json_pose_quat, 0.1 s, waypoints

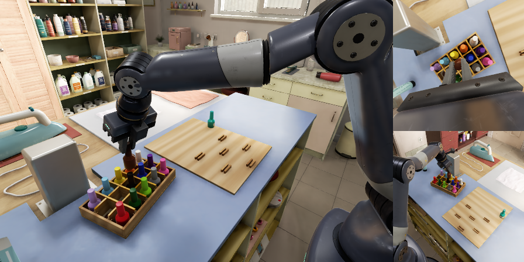R 632 247 168, 40 -3 -91, -8 -100 0, 16. Base. Camera 205 499 492, 53 -68 -51, -78 -63 2
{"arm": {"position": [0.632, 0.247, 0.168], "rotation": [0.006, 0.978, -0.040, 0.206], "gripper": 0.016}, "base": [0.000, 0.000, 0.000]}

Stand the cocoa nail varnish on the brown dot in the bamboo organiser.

{"arm": {"position": [0.609, 0.319, 0.166], "rotation": [0.004, 0.978, -0.039, 0.207], "gripper": 0.000}, "base": [0.000, 0.000, 0.001]}
